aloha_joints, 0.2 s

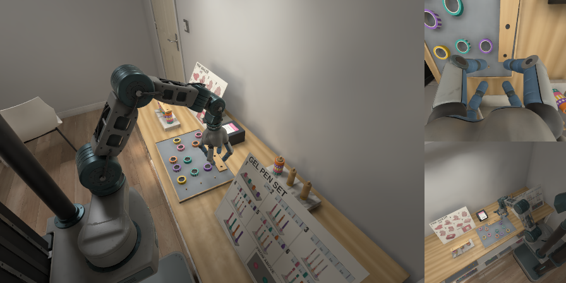R joints -80 74 31 96 0 53 53, 504 210 115, 1 0 -100, 68 -73 0, 54, tips 0 -36 157, 36 0 158, 0 36 157, -37 0 157. Torso joints 581. Base. Camera 217 -404 757, 31 71 -64, 89 -44 -5
[-1.394, 1.288, 0.538, 1.673, -0.006, 0.924, 0.932, 0.34, 0.000, -0.036, 0.157, 0.036, 0.000, 0.158, 0.000, 0.036, 0.157, -0.037, 0.000, 0.157, 0.581, 0.000, 0.000, 0.000]

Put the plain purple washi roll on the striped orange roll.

[-1.477, 1.297, 0.583, 1.726, -0.005, 0.824, 1.013, 0.34, 0.000, -0.036, 0.157, 0.036, 0.000, 0.157, 0.000, 0.036, 0.157, -0.038, 0.000, 0.157, 0.582, 0.000, 0.000, 0.000]
